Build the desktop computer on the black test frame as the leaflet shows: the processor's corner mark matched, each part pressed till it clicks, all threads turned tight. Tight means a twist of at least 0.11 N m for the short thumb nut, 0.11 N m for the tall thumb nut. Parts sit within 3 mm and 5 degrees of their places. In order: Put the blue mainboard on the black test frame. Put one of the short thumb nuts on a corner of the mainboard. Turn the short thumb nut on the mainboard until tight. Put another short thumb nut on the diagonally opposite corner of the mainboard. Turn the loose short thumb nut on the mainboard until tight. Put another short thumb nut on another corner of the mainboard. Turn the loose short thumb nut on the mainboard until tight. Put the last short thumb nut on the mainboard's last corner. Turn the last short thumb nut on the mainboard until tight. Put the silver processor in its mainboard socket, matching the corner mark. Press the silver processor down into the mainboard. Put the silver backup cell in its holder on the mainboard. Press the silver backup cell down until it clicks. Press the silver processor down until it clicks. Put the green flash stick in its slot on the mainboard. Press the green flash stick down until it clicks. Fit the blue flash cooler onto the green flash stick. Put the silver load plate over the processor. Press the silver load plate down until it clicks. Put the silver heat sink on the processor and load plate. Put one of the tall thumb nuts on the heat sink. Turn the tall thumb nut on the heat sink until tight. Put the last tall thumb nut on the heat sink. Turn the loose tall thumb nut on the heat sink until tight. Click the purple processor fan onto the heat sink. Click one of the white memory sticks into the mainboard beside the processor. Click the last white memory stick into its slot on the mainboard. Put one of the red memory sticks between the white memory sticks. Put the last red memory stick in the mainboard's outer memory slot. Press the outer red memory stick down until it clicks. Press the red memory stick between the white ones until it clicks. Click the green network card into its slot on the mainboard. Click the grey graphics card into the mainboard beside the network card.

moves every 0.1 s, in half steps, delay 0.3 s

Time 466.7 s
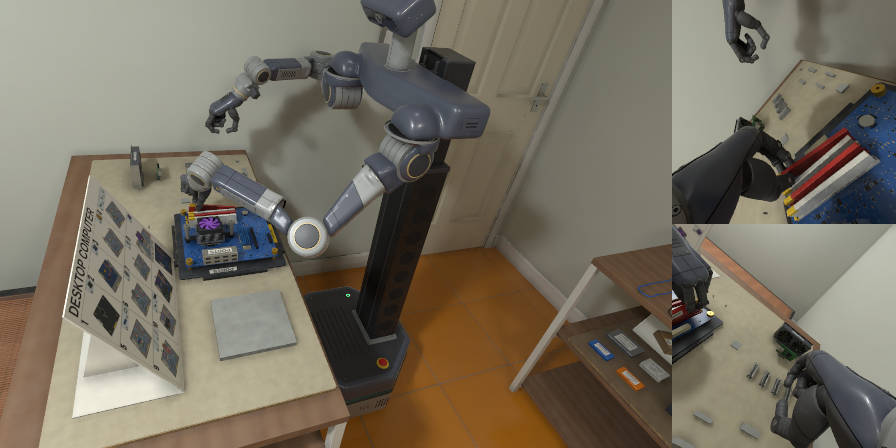C536 R427653573500600500406500466009t517530607i518565608m507543574r490541566l479539559e502606643 L424677501480598505530511405004t514462624i524442626m506443626r490457556l478458551e506648440

Lt502507501i500498500m501499500r500502506l500501503
L502496499i500501501r501503504l501502505
L502490499t501505502r500500504l501501504
L502480499t500500501
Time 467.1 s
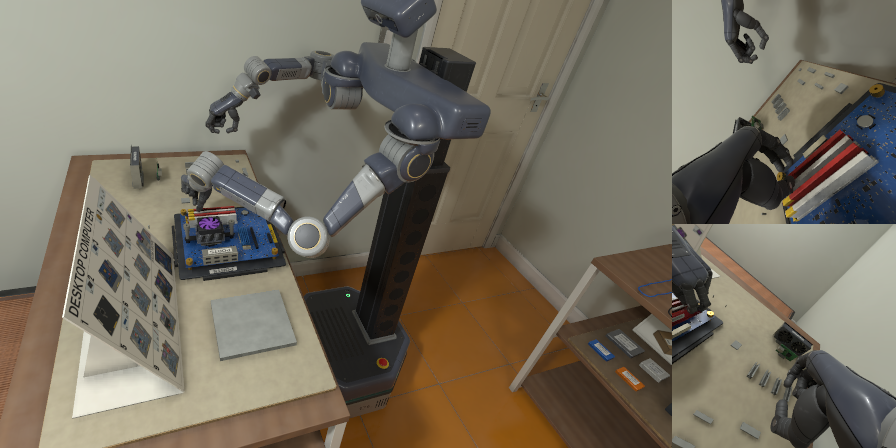C536 R427653573500600500406500466009t517530607i518565608m507543574r490541566l479539559e502606643 L425677501480598505530511405013t515466623i524438625m506438625r490459561l478460554e506648440

L502472499t499497500r500499503
L502470499r500500502l500500501e490482492
L502476499l500500501
L503486498
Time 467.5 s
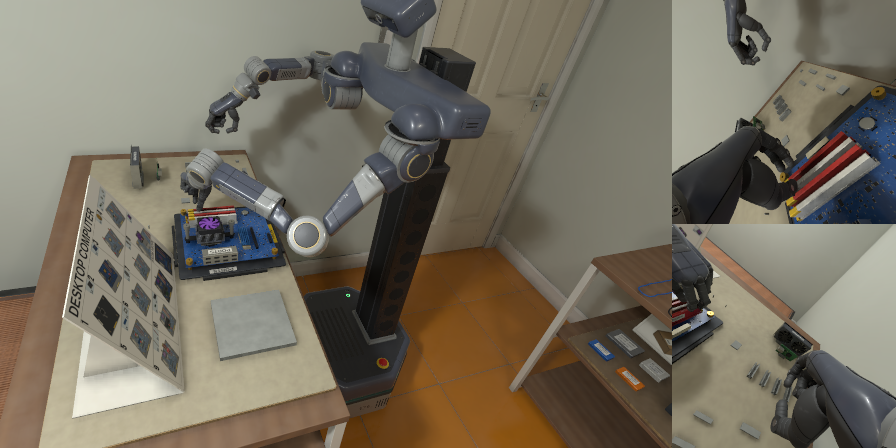C536 R427653573500600500406500466009t517530607i518565608m507543574r490541566l479539559e502606643 L425674501480598505530511405015t515469625i524439626m506439625r490460565l479461558e505647440

hold
hold
hold
hold
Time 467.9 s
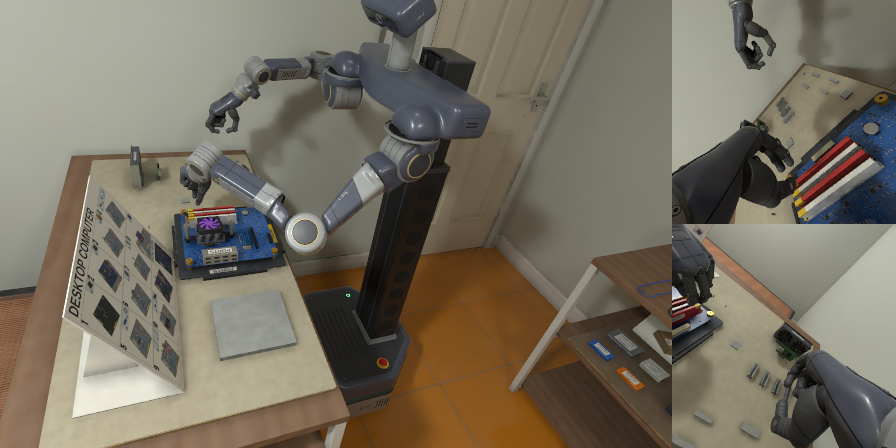C536 R427653573500600500406500466009t517530607i518565608m507543574r490541566l479539559e502606643 L425670501480598505530511405013t515467624i524439626m506439625r490460566l478461559e505645439

hold
hold
hold
L502500499
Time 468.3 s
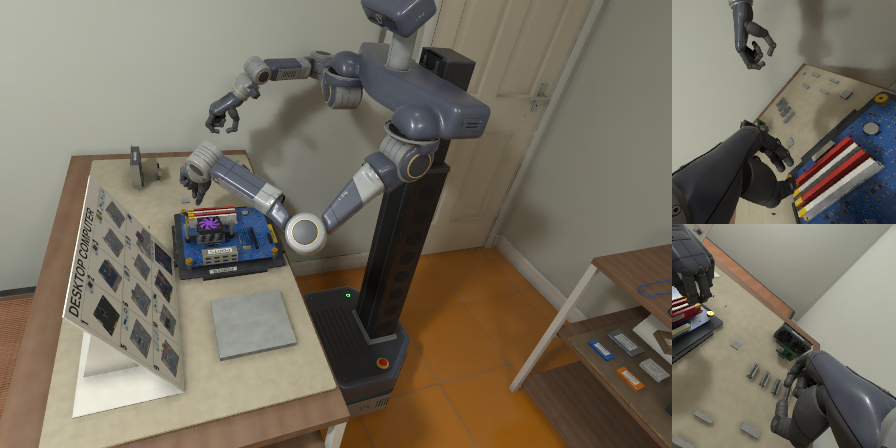C536 R427653573500600500406500466009t517530607i518565608m507543574r490541566l479539559e502606643 L425670501480598505530511405013t515467624i524439626m506439625r490460566l478461559e505645439

hold
hold
hold
Lt500501500i500498500
Lt500510502i499487502m499506496
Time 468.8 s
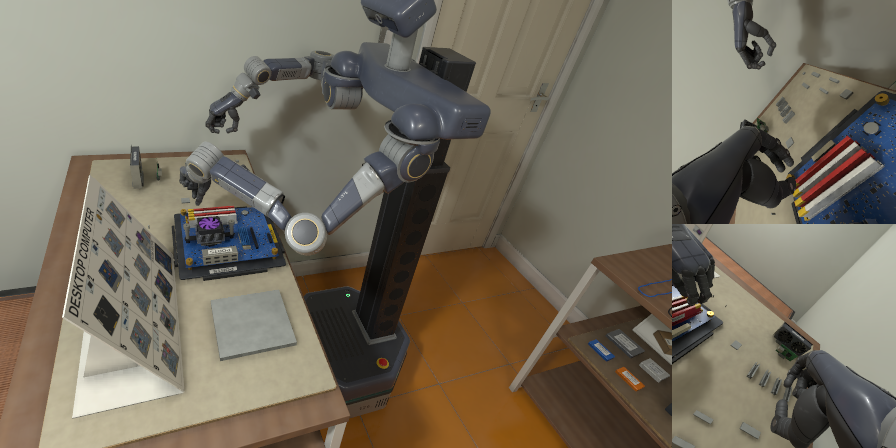C536 R427653573500600500406500466009t517530607i518565608m507543574r490541566l479539559e502606643 L424671501480598505530511405013t515467624i524439626m506439625r490460566l478461559e505645439

Lt500526502i498471502m499518476
Lt500537500i496463499m499517460
Lt500534497i493469496m501508460
Li493483495m501501478
Li495494498m501500492
